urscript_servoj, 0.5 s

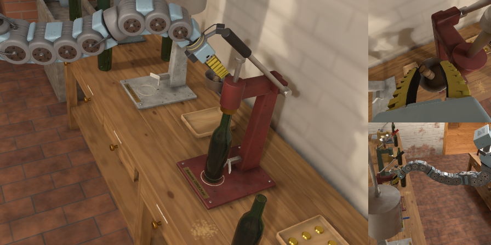R joints 71 24 -19 12 -1 -26 -15, 753 -544 422, 65 -29 -71, -41 -91 0, 48. Torso joints 364. Base. Camera -118 -1218 1032, 59 53 -61, 73 -67 12
servoj([1.2364, 0.4165, -0.3345, 0.2064, -0.0170, -0.4562, -0.2567])
rq_move(123)
set_torso([0.364])
set_base([0.000, 0.000, 0.0000])

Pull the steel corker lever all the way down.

servoj([1.2485, 0.4022, -0.3437, 0.2686, -0.0301, -0.5272, -0.2890])
rq_move(125)
set_base([0.000, 0.000, -0.0004])
